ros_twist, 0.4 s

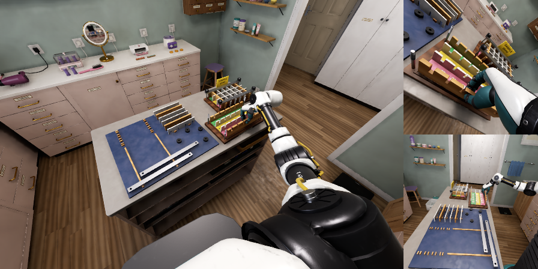R 518 -548 88, -5 -8 -100, 99 13 -6, 5, tips 17 37 125, 24 57 125, 6 57 124, -10 43 56, -22 42 51. Base. Head -26 48. Camera 63 -40 674, 60 -29 -75, -44 -90 0

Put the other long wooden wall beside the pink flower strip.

twist: {linear: {x: -0.001, y: 0.000, z: -0.003}, angular: {x: -0.04, y: 0.03, z: 0.01}}
gripper: {position: 0.000}
thumb: {thumb_x: -0.003, thumb_y: 0.000, thumb_z: 0.000}
index: {index_x: 0.002, index_y: 0.002, index_z: 0.002}
middle: {middle_x: 0.000, middle_y: 0.000, middle_z: 0.000}
ring: {ring_x: 0.000, ring_y: 0.000, ring_z: 0.000}
little: {little_x: 0.000, little_y: 0.000, little_z: 0.000}
cmd_vel: {linear: {x: 0.000, y: 0.000}, angular: {z: 0.000}}
head: {pan: 0.00, tilt: 0.00}
